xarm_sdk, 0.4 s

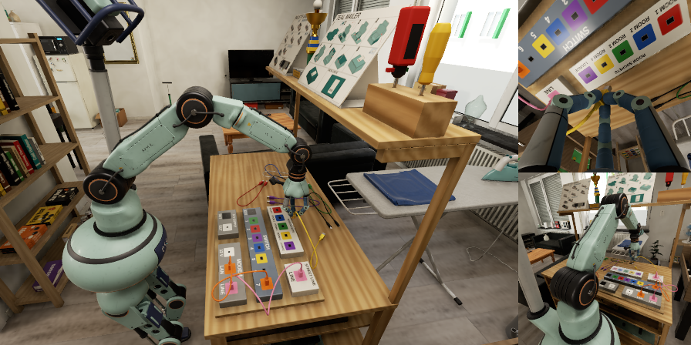R 601 -44 991, 0 -4 -100, 90 44 -1, 5, tips 0 -13 145, 5 3 143, -10 6 145. Base. Camera 353 -734 1580, 14 85 -50, 99 -16 0
arm.set_servo_cartesian([600.7, -43.8, 990.8, -179.2, 1.9, 115.9])
arm.set_gripper_position(30)
arm.move_thumb(0.0, -13.2, 145.2)
arm.move_index(5.5, 3.1, 142.8)
arm.move_middle(-10.4, 6.3, 145.0)
base.move(0.0, 0.0, 0.0)

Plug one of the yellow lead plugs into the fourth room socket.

arm.set_servo_cartesian([581.5, -33.5, 941.7, -171.0, 15.2, 120.8])
arm.set_gripper_position(0)
arm.move_thumb(-1.5, 0.8, 138.3)
arm.move_index(2.9, 2.0, 141.9)
arm.move_middle(3.6, -9.8, 133.0)
base.move(0.0, -0.2, 0.0)
